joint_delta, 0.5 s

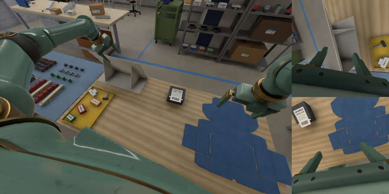R joints 86 45 -86 114 112 -107 -77, 435 -186 1194, 17 0 -98, 0 -100 0, 110. L joints 82 61 -87 59 123 -72 77, 568 498 1160, 39 -20 -90, -81 39 -44, 71. Torso joints 529. Base. Head 26 53. Camera 87 32 1559, 55 26 -79, 43 -90 0

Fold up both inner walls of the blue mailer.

R501500500500501499500500 L518402518408678177145507 B500500500 E500500
